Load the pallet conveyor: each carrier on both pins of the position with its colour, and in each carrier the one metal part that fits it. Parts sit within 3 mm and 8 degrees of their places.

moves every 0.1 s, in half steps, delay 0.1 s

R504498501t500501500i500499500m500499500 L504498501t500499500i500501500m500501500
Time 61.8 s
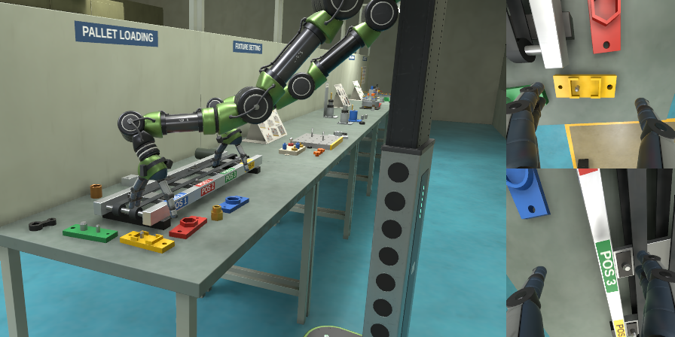C514 R482606677500600500414500551126t500425646i512574647m488574647e549524677 L434606541500600500586500449126t500575645i512426647m488426647e503533565

R500498497500500503500t500509500i500491500m500491500 L500500500499494504500t500491500i500509500m500509500
R494496495502502504500t500512500i500488500m500488500 L495506503501484511500t500488500i500512500m500512500
R485494484504502511500t500511500i500489500m500489500 L489512506500468521500t500489500i500511500m500511500
R480492475504502517500t500502500i500499500m500499500 L485516511501450533500t500489500i500511500m500511500
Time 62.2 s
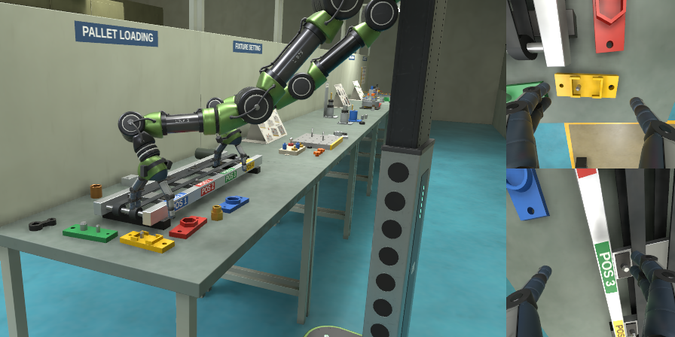C514 R481605676499600501414499551112t500435646i512564647m488564647e549524677 L433606541497600500588503453113t500566646i512436647m488436647e503533565

R484494460504500520500t500511501i500492501m500492501 L486514517500436537500t500489500i500511500m500511500
R495498454503500521500t500502500i500499500m500499500 L492510522501428538500t500489500i500511500m500511500
R510502448500498521500t500511501i500491501m500491501 L501504527504424532500t500489500i500511500m500511500
R522504447499498520500t500498499i500501499m500501499 L511500530505422528500t500489500i500511500m500511500
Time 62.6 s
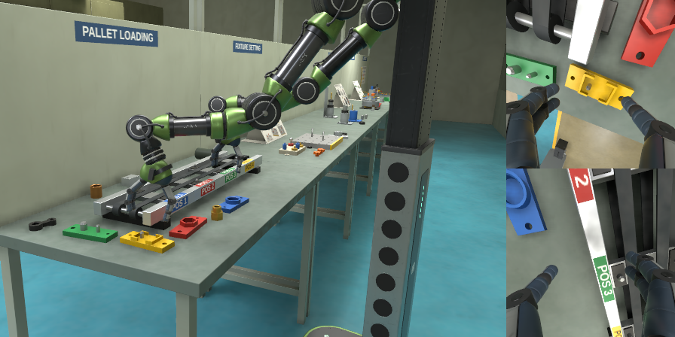C514 R478605670488599503415488552100t500442647i512559648m488559648e553528674 L430609544477597495597522487087t500553646i512448647m488448647e509537565

R530502447496496517500t500505500i500496500m500496500 L521494531507420522500t500489500i500511500m500511500
R536498446497496516500t500495499i500503499m500503499 L529492533508418518500t500489500i500511500m500511500
R540494447495496515500 L536488534511418512500t500493500i500506500m500506500
R543492447497496513500 L544486535513418506500t500493499i500505499m500505499
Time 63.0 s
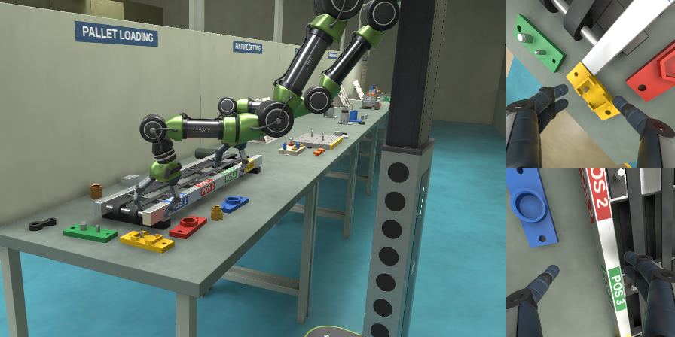C514 R482605661478598501416480550097t500443646i512557647m488557647e564537670 L433608549469594486588534532062t500540646i512461647m488461647e518542567

R545488451497496513500 L549482535516418503500t500497500i500504500m500504500
R545484454497496513500 L555476534518418500500t500494499i500505499m500505499
R545480457497498513500 L556472536518418497500t500485497i500512498m500512498
R545478457497496513500 L558468534520418496500t500496500i500503500m500503500
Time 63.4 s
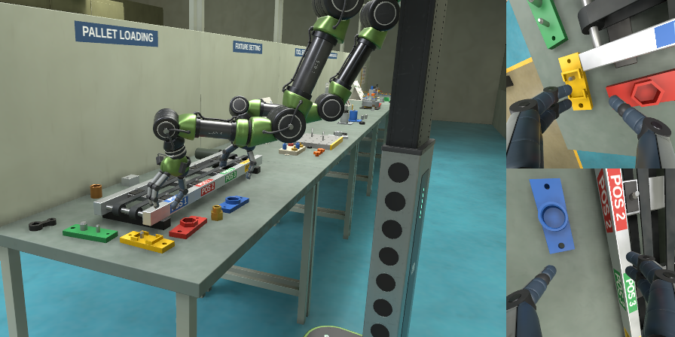C514 R488603653471596499416475549102t500440646i512559647m488559647e575543667 L441605554476595481562530572051t500534645i512466646m488466646e527546569

R547474458497496513500 L556466536521418494500t500503501i500499501m500499501
R545472460497496513500 L556464533522418496500
R546470463495496512500 L556464533524420494500
R546468466495496512500 L556462533524420494500
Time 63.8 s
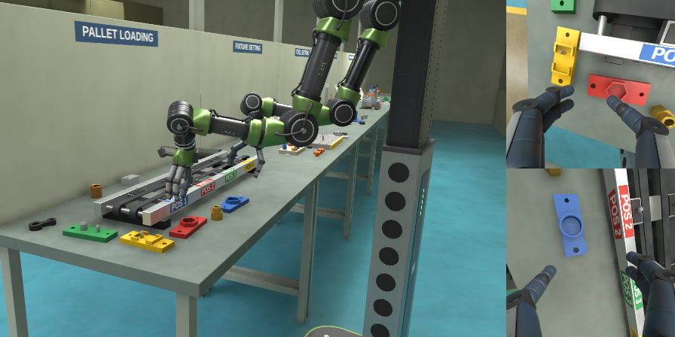C514 R496599645464593497417469547102t500440646i512559647m488559647e586547666 L450600560487598483522519596048t500533646i512468647m488468647e536549570

R547466467495496512500 L555462532524420494500
R546466468494496513500 L553460533523420491500
R540470472495498512500 L547464528522430493500
R531476479496498510500 L539470523518444494500
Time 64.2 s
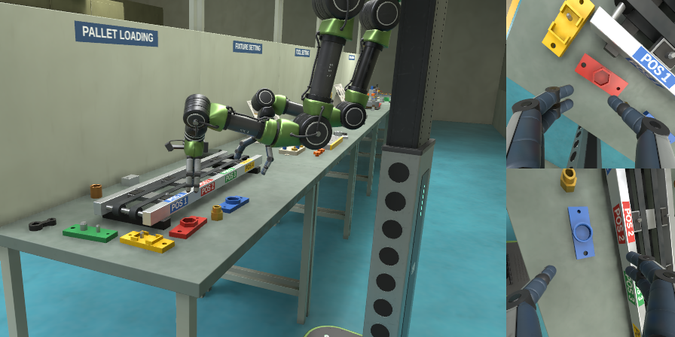C514 R503593640457590493419465547102t500440646i512559647m488559647e595550666 L459594566497600493477506597049t500534646i512467647m488467647e547551572

R520484486 L527482515513464498500
L515490507507480498500
R504496498
hold
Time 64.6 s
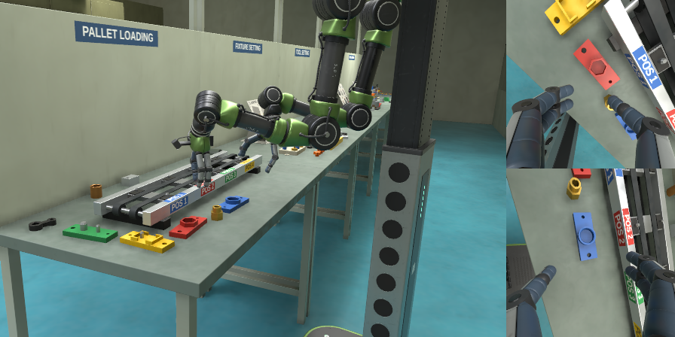C514 R506591637454589492420462546102t500440646i512559647m488559647e600551667 L463591568500600500457500590049t500534646i512467647m488467647e553552573

hold
hold
hold
hold
R504498501 L504498501
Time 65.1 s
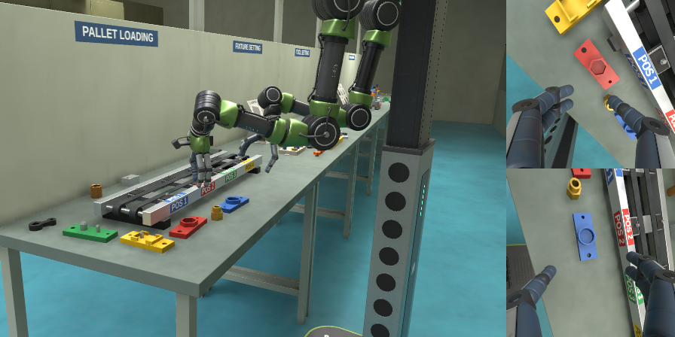C514 R506591637454589492420463546102t500440646i512559647m488559647e600551667 L463591568500600500457500590049t500534646i512467647m488467647e553552573

R506498502 L507498501
hold
hold
hold
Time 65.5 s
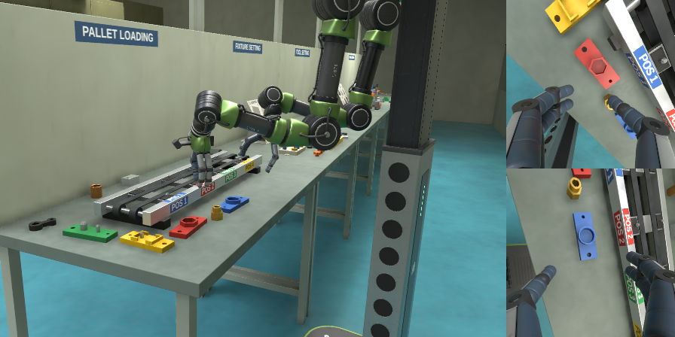C514 R506591637454589492420463546102t500440646i512559647m488559647e601551667 L464591568500600500457500590049t500534646i512467647m488467647e553552573

hold
B501502501
B502509503
B505520506
B507532509
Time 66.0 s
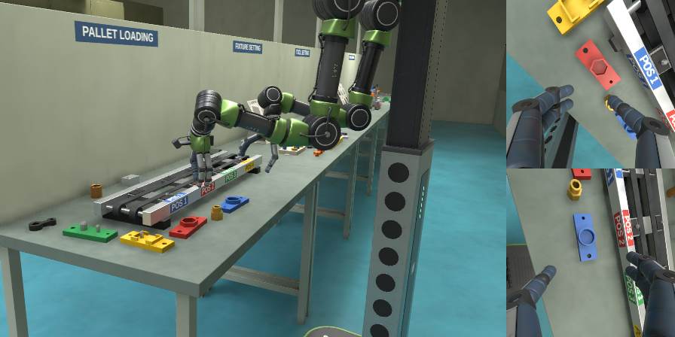C514 R505591636454588492420463546102t500440646i512559647m488559647e600551666 L463590566500600500456500590049t500534646i512467647m488467647e552552572

L494502492500500500500 B510541512
L494504489 B511549515
B513556517
B514560518
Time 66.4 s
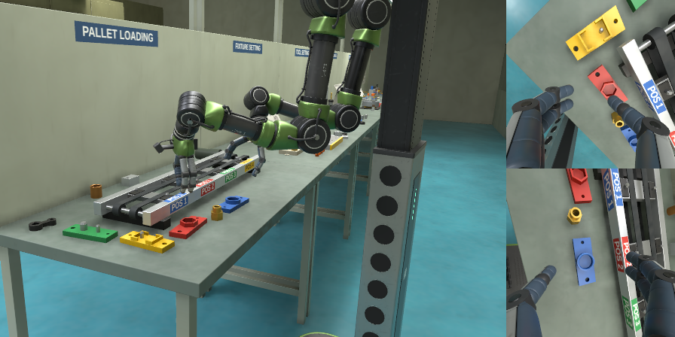C514 R491591619455589490418463543102t500440646i512559647m488559647e587551654 L452591548500600500453500588049t500534646i512467647m488467647e543552559

B514562519
B514561519
B514560519
B513556517
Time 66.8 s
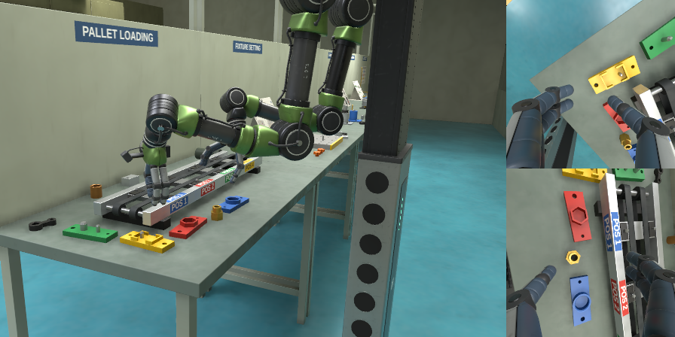C514 R473591593455589488416463539102t500440646i512559647m488559647e567551634 L438591520500600500449500586049t500534646i512467647m488467647e528552537

B511550515
B509542513
B508533511
B506522507
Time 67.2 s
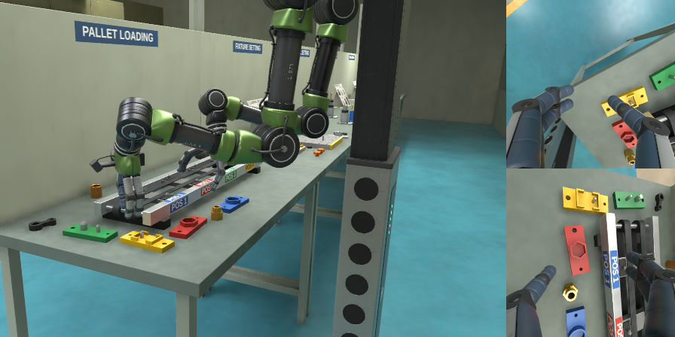C514 R460591573456589486414463535102t500440646i512559647m488559647e552551617 L428591498500600500445500583049t500534646i512467647m488467647e517552518

R506498505 B503511503
hold
hold
hold
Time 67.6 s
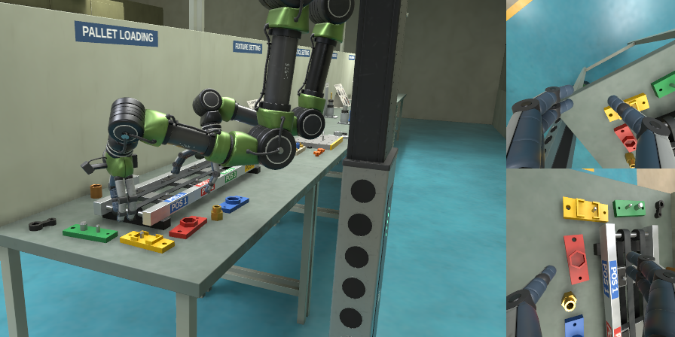C514 R458591569456589486414463534102t500440646i512559647m488559647e548551612 L426591494500600500444500583049t500534646i512467647m488467647e514552513

hold
hold
hold
hold
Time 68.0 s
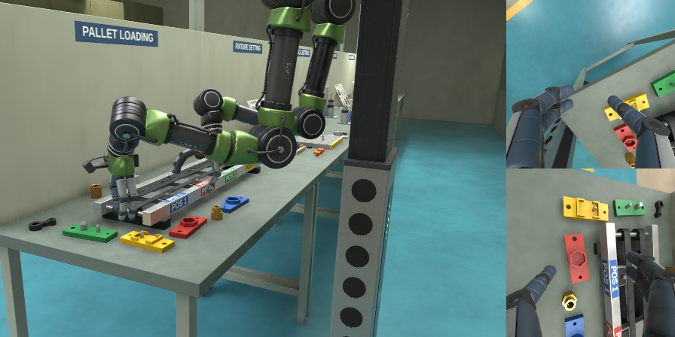C514 R458591569456589486414463534102t500440646i512559647m488559647e547551612 L426591494500600500444500583049t500534646i512467647m488467647e514552513

hold
hold
hold
hold
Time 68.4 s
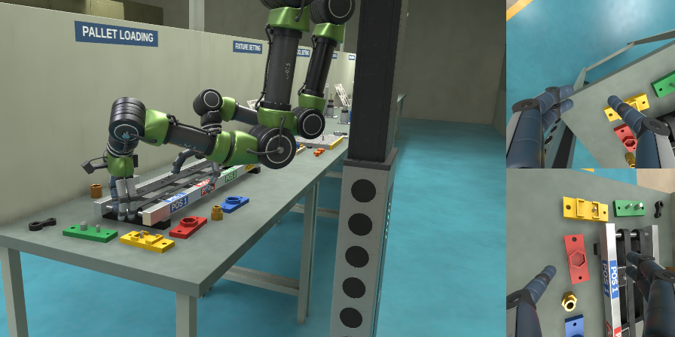C514 R458591569456589486414463534102t500440646i512559647m488559647e547551612 L426591494500600500444500583049t500534646i512467647m488467647e514552512

hold
R500516500502500494500
R500536500506500487500
R497570497514502475500
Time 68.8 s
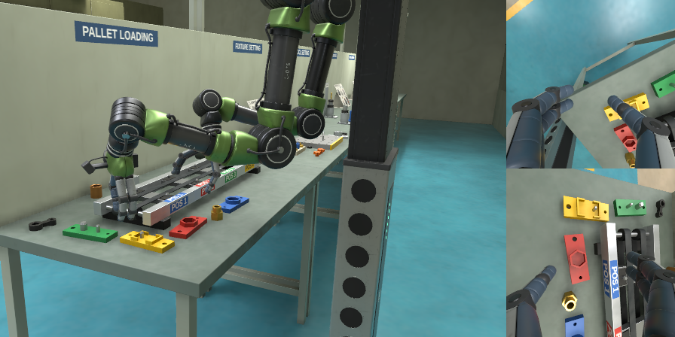C514 R458591569456589486414463534102t500440646i512559647m488559647e547551612 L426591494500600500444500583049t500534646i512467647m488467647e514552513

R494598498519502466500
R494612498523502459500
R495610496524502457500
R500584497520502465500
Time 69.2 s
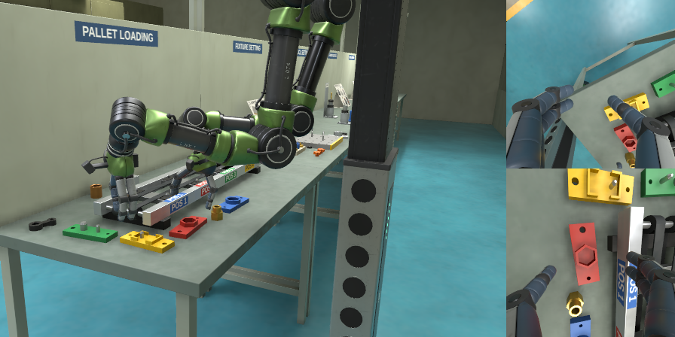C514 R457608569476597496408478532102t500440646i512559647m488559647e537549608 L426591494500600500444500583049t500534646i512467647m488467647e514552513

R503558500515502473500
R506530502
R506512502504500493500
hold
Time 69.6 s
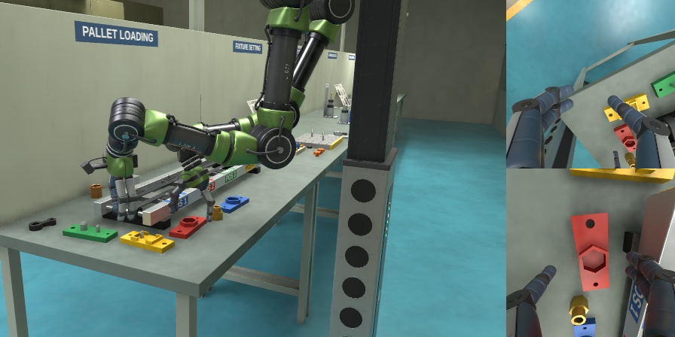C514 R457618569491599505406489531102t500440646i512559647m488559647e525544603 L426591494500600500444500583049t500534646i512467647m488467647e514552513

hold
R502498501
hold
hold
hold
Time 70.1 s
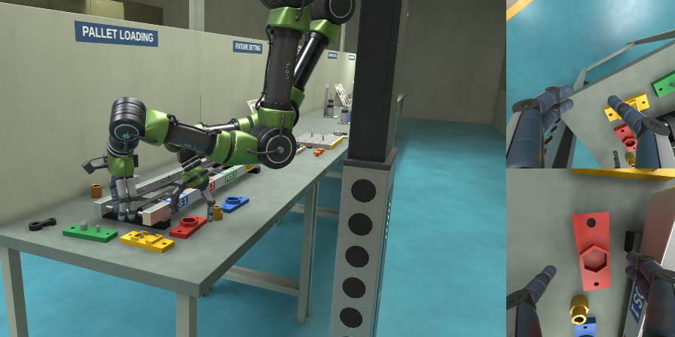C514 R457619569491599505405490531102t500440646i512559647m488559647e524543602 L426591494500600500444500583049t500534646i512467647m488467647e514552513

R502500501
hold
hold
R502498501
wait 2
R502514501498500496500t500504500i500496500m500496500
R503530503494500492500
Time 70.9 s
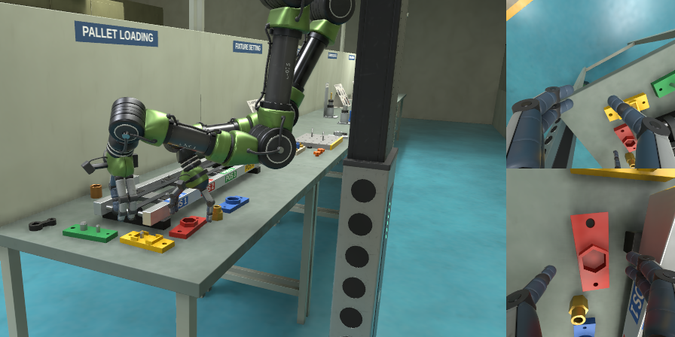C514 R457619569491599505405490531102t500440646i512559647m488559647e524543602 L426591494500600500444500583049t500534646i512467647m488467647e514552513

R502542504491500487500t500504500i500496500m500496500
R502540504491500487500t500504500i500495500m500495500
R503534503t500504500
R502526501t500504500i500495500m500495500
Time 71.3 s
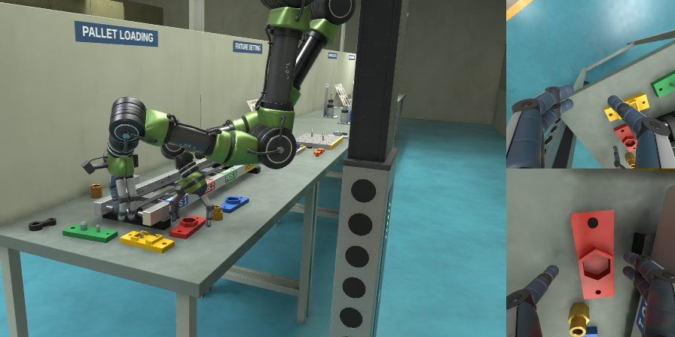C514 R457624569498600501405497531093t500444646i512554647m488554647e519540602 L426591494500600500444500583049t500534646i512467647m488467647e514552513

R503516503t500504500i500495500m500495500
Rt500504500i500495500m500495500
R504502501500500500500t500504500i500495500m500495500
Rt500504500i500495500m500495500
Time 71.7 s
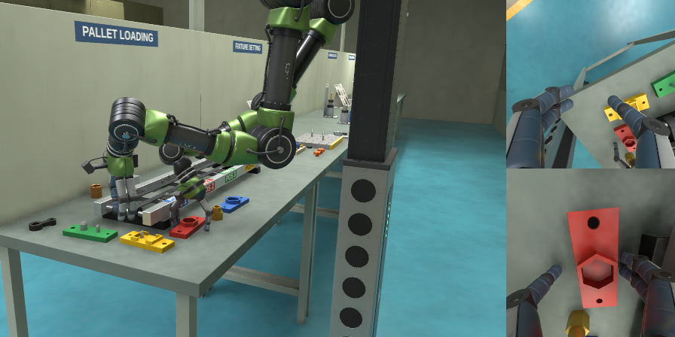C514 R457628569499600500405499531083t500449646i512549647m488549647e516539601 L426591494500600500444500583049t500534646i512467647m488467647e514552513

Rt500504500i500495500m500495500
Rt500504500i500495500m500495500
Rt500505500i500495500m500495500
Rt500505500i500495500m500495500
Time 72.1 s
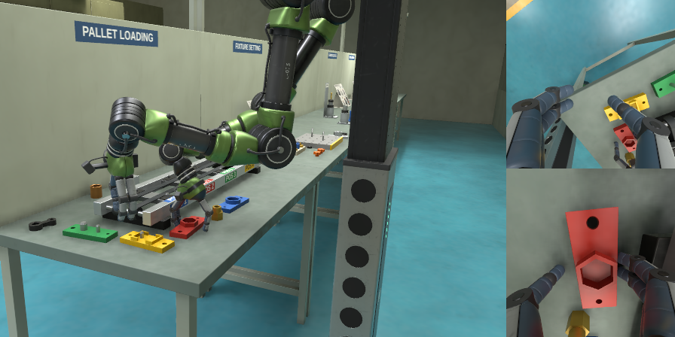C514 R457628569500600500405500531073t500454646i512544647m488544647e516539601 L426591494500600500444500583049t500534646i512467647m488467647e514552513

Rt500505500i500495500m500495500
Rt500505500i500495500m500495500
Rt500505500i500495500m500495500
Rt500505500i500495500m500495500
